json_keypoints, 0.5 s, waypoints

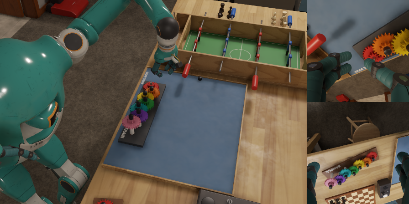R 334 -250 251, 16 23 -96, -17 96 20, 126, tips 0 -75 146, 12 74 147, -12 74 147. L 354 430 124, -15 21 -97, -41 -90 -13, 20, tips 0 19 146, 12 -18 147, -12 -18 147. Base. Camera 855 -462 952, -38 61 -70, 85 53 0
{"right": {"points": [314.2, -277.8, 365.8, 345.9, -320.7, 235.8, 321.3, -179.8, 265.4], "thumb": [0.0, -74.9, 145.6], "index": [11.5, 73.6, 146.7], "middle": [-11.5, 73.6, 146.7]}, "left": {"points": [371.6, 404.5, 240.0, 345.3, 411.3, 121.3, 361.8, 447.7, 126.6], "thumb": [0.0, 19.1, 145.8], "index": [11.5, -18.4, 146.7], "middle": [-11.5, -18.2, 146.7]}, "base": [0.0, 0.0, 0.000]}

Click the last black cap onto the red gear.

{"right": {"points": [314.0, -277.9, 365.8, 345.8, -320.8, 235.8, 321.2, -179.8, 265.4]}, "left": {"points": [409.3, 424.0, 240.8, 382.5, 447.6, 124.5, 377.2, 484.2, 140.0], "thumb": [0.0, 19.2, 145.8], "index": [11.5, -18.5, 146.6], "middle": [-11.5, -17.8, 146.3]}, "base": [0.0, 0.1, 0.000]}
